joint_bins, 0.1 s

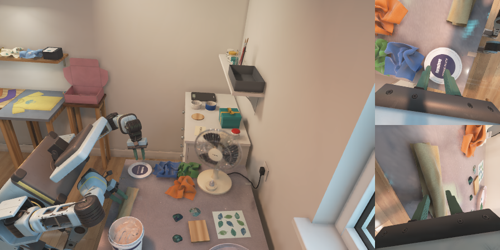R joints 153 8 -99 127 -117 95 30, 472 11 37, 72 0 -70, 70 1 72, 40. L joints 147 59 -78 111 -76 98 -36, 521 272 117, 17 -13 -98, -99 1 -17, 32. Torso joints 165. Base. Camera 786 -988 1129, 0 86 -52, 100 3 6

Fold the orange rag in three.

127 129 131 129 133 128 128 93 128 128 128 128 128 128 128 74 128 128 128 128
